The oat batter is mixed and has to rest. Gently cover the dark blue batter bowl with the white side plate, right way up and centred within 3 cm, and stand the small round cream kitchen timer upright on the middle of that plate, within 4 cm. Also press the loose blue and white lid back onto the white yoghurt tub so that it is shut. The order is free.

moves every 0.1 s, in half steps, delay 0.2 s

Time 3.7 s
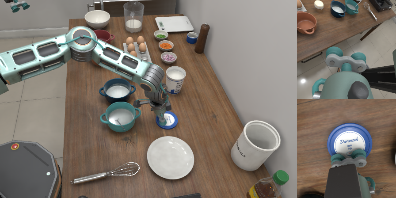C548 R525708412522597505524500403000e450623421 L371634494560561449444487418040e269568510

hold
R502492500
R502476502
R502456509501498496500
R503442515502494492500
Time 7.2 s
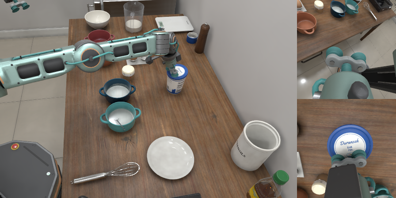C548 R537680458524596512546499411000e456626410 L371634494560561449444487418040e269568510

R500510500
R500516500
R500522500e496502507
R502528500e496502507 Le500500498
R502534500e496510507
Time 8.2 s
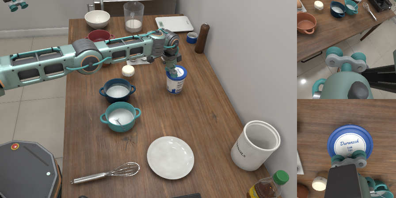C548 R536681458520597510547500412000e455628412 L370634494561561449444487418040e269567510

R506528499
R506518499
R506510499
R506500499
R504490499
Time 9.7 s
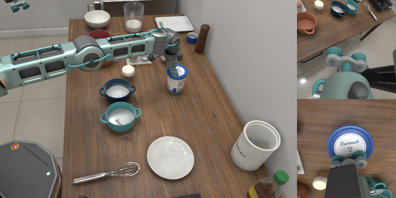C548 R536680458520598510546499411000e455624412 L371634494560561449444486418040e269568510

R502508502
R502510500
R502508500
hold
hold
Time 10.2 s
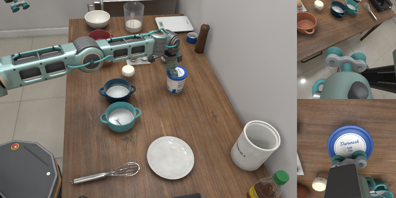C548 R536682458520598510546499411000e455626412 L371634494560561449444487418040e269568510

R502504500
hold
hold
R502504500500500500530
R502502500
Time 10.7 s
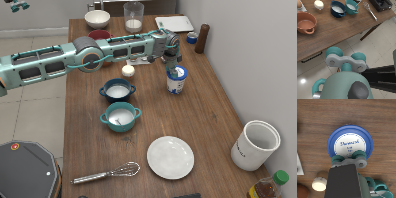C548 R536681458520598510546499411000e455625412 L371634494560561449444487418040e269568510

R500500500
R498494500500500498500
R491476496501500496500
R482454488503500495500
R478448460506504493500
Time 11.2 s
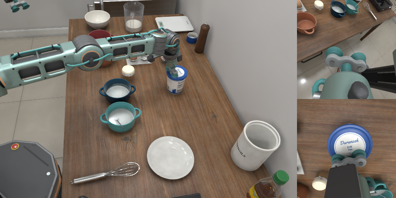C548 R536679458521597510546499411040e455619413 L371634494560561449444486418040e269568510

R479456430506508491500
R484482408504514493500
R490508397501516494500
R494522396501518496500
R494522396501518496500
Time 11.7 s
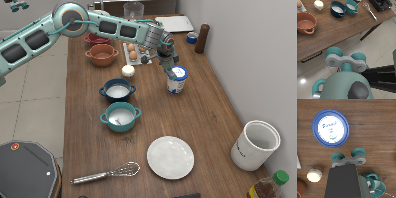C548 R531673437530595511537499407040e447592414 L371634494560561449444487418040e269568510

R492518398501518494500
R492518398499518494500
R494518398499518496500
R494520398501518496500
R494520398501518496500
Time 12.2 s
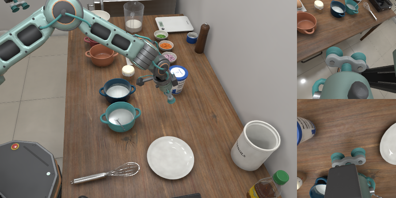C548 R529678412535593507523499403040e447585407 L371634494560561449444487418040e269568510

R494518396501518494500
R494518398501516494500
R492520398501516494500
R494518398499518496500
R493518402499518496500
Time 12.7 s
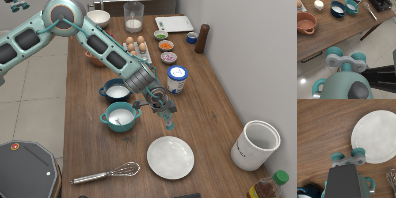C548 R528683385540591503508500400040e450584397 L371634494560561449444486418040e269568510

R494516415501514496500
R495512431501512496500
R497506460
hold
hold
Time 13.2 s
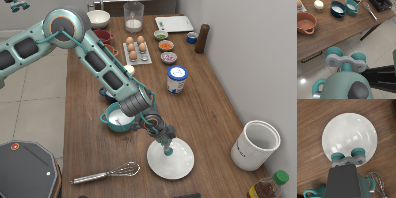C548 R527687365543590498496500400040e453585388 L371634494560561449444487418040e269568510

hold
R504524501500500510460
R508550500502500521500
R512566501502500529500
R514568503499500531500
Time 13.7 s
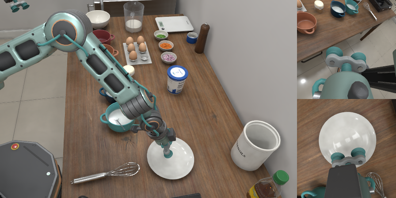C548 R528694365534594499496500400000e456590386 L371634494560561449444487418040e269568510

R514560503499500522500
R512548501501500513500
R511534498501500506500
R511524498
R506512499
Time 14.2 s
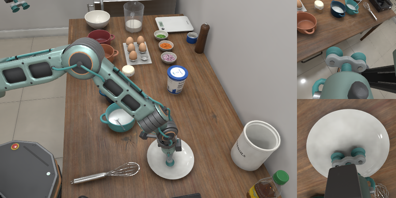C548 R531707365519598498495499400000e462605380 L371634494560561449444487418040e269568510

R502504500
hold
R500500500
R500498500
R500488500501500496500
R502472500
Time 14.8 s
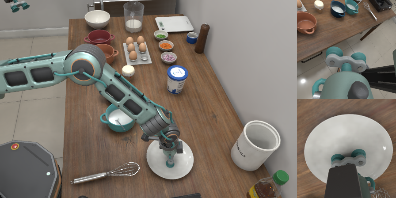C548 R532708365518598499495500400000e463607380 L371634494560561449444487418040e269568510

R500454502499498494500
R498440508500498490500
R493432523501496488500
R485428538499494485500
R480428555500490484500
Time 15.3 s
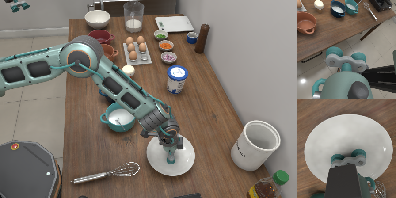C548 R531698367523597500497501400000e459596382 L371634494560561449444486418040e269568510

R477430565500488484500
R477434567500488484500
R476438564502488484500
R480446555501490486500
R484456544501492488500
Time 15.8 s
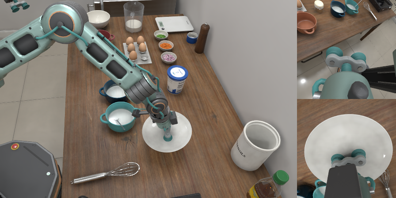C548 R525680382536593502507500400000e448579395 L371634495560561449444486418040e269568510

R492474525
hold
hold
R505506495500500498500
hold
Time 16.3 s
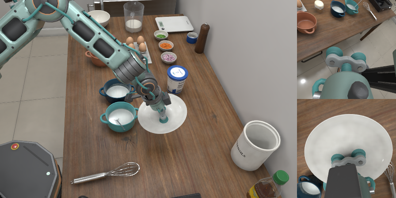C548 R522671390542591504511500401000e443574399 L370634495560561449444486418040e270568509

hold
hold
R502502498
R502502500
R502500500501500496500
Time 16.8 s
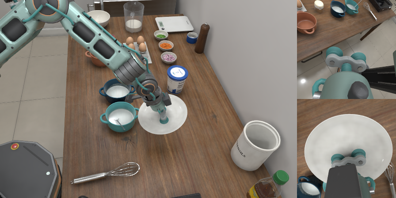C548 R522672389542591505511500401000e444575398 L371634494560561449444487418040e270568509

hold
hold
hold
R479496522498494498500
R460500540500488500500
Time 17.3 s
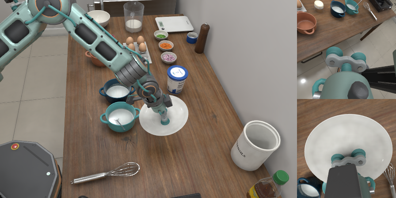C548 R523672389543590505511500401000e443574399 L371634494560561449444487418040e269568510

R446502558500484500500
R438502568500482500500e459482546
R432500575500480500500e454482551
R428498576500480500500
R428498576500480500500
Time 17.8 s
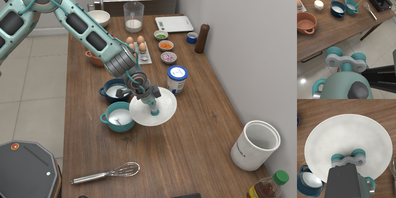C548 R510673403541591510524499403000e434570410 L371634494560561449444486418040e269568510

R428500574500480500500
R430500575500480502500
R430500577500480502500
R430506577499478504500
R431516573497480505500
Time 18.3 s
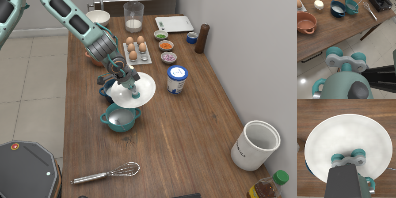C548 R491673423537591516542499409000e420566421 L371634494560561449444486418040e269568510

R441538563491482512500
R452556551487484520500e497538540
R465562537487488522500e513544534
R476556525488492518500e517542524
R487542513493496511500e517534516
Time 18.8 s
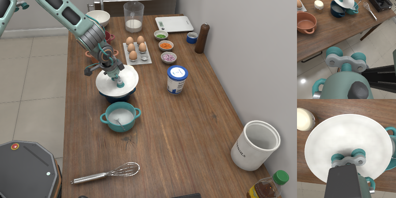C548 R474684440521597513557498418000e416572431 L371634495560561449444486418040e269568510

R493530505499498504500
R498522502
R500518500500500498500
hold
hold
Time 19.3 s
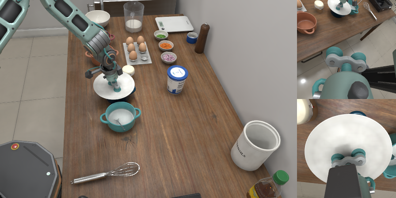C548 R472692442515598510559499419000e419578433 L371634494560561449444487418040e269568510

hold
R500512498500500498530
R500514498
hold
R500510498
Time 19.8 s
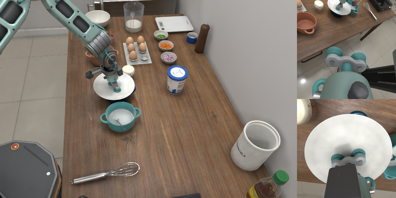C548 R472692442513599510559500419000e420578433 L371634494560561449444487418040e269568510

R500500498
R497492497501500496500
R490472492504500493500
R485452493508500490500
R487444520511496486500
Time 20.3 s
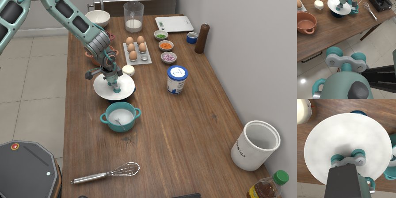C548 R471689441517598512559499419040e418576433 L372634494560561449444486418040e269568510

R493452552511494486500
R505472579511492488500
R516492596511490488500
R518502602508488490500
R517502600508488492500
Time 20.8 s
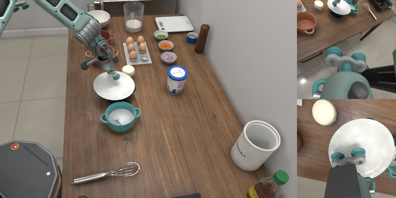C548 R471681459527593523564500423040e409572434 L371634494560561449444487418040e269568509

R514500585508490492500
R510502566506492493500e495526521
R506502538503496495500
hold
hold
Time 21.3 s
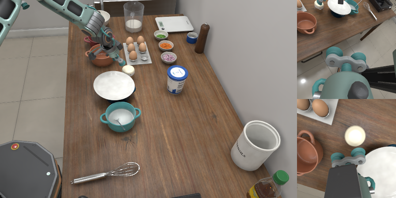C548 R474682476531591528569499428040e408579440 L371634494560561449444487418040e269568509

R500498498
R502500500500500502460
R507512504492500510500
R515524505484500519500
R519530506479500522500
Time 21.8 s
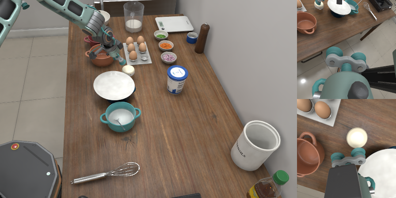C548 R475682477528592527569500428040e410580440 L371634494560561449444487418040e269568510

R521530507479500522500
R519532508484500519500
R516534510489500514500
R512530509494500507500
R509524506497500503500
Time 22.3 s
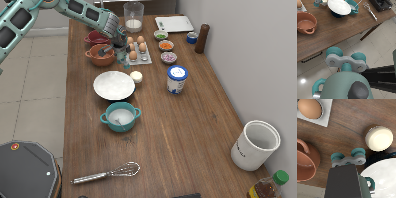C548 R480691479511599511569500428000e422591440 L371634494560561449444487418040e269568509

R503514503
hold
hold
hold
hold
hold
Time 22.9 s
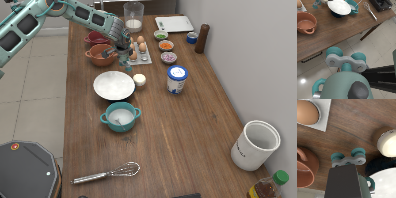C548 R481694480510599510569501428000e425595440 L371634494560561449444487418040e269568510

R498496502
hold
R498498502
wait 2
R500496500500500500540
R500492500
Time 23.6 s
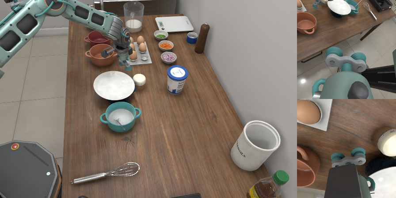C548 R481694480510599510569501428000e424594440 L371634494560561449444486418040e269568510

R500486500503500497500
R500478498506498493500
R500468500508496492500
R500460498510496490500
R511456486513502487500
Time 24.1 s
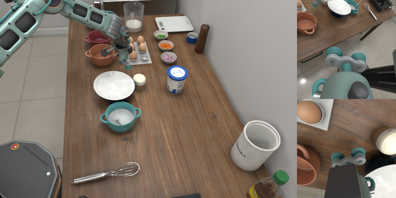C548 R481690480513598513570500428040e422590439 L371634494560561449444486418040e269568510

R521456468514506485500
R534468448514512483500
R545482436514518485500
R542490440511518486500
R536492451508516490500
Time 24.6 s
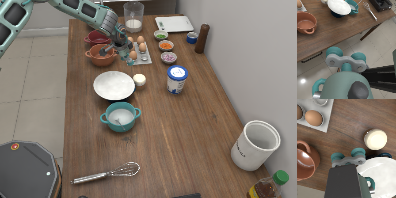C548 R487680470528593524564500424040e419580435 L371634494560561449444487418040e269568510

R518496473506508493500
R506498491
hold
hold
R502516502491502512460
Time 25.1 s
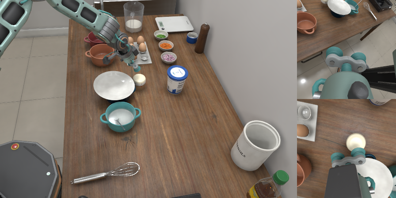C548 R492679464535590526559500419040e420579433 L371634494560561449444487418040e269568510

R505532503483502523500
R507538504480500526500
R507538504482500525500
R505540503485500521500
R505540503488500516500
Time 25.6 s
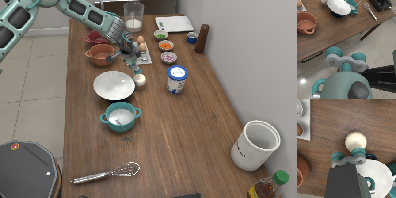C548 R493685465521597515559500419000e428587432 L371634494560561449444487418040e269568509

R505536503494500509500
R505528503
R504514501
hold
hold
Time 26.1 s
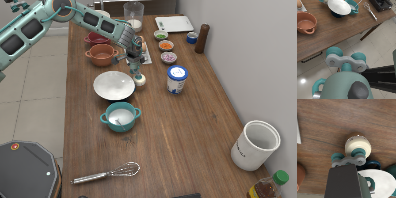C548 R495693465511599507558499419000e433595433 L371634494560561449444487418040e269568510

R502508500503500503500
hold
hold
R502492500506500501500
R502474500506500499500
